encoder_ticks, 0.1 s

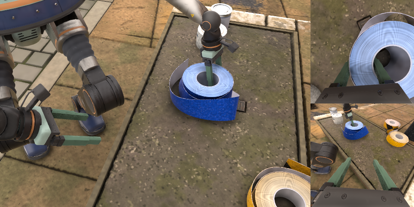R joints 59 32 -100 90 113 -25 117, 388 34 214, -1 79 -62, 100 1 -1, 70. L joints -19 31 21 73 -139 53 -5, 272 537 37, 26 7 -96, 42 -91 5, 54. Torso joints 91. Camera 844 -43 794, -58 33 -75, 49 87 0
2721,2415,915,3070,3328,1765,3374,70,1837,2396,2281,2880,469,2657,1995,54,91

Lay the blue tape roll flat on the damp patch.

2720,2415,915,3071,3328,1766,3373,70,1833,2403,2298,2859,499,2650,1983,15,91
